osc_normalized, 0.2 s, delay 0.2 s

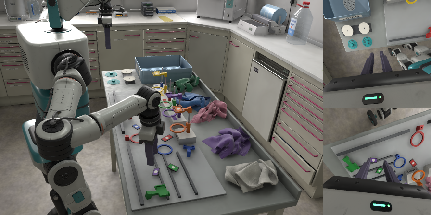R 237 -435 82, 12 8 -99, 68 71 15, 48. L 399 329 255, 0 0 -100, -31 -95 0, 24. Base. Camera -183 -1126 738, 48 73 -49, 85 -53 3

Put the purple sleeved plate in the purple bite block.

[-0.001, 0.003, -0.011, 0.000, 0.000, 0.000, 0.24, 0.000, 0.000, 0.000, 0.000, 0.000, 0.000, 0.62, 0.000, 0.000, 0.000]
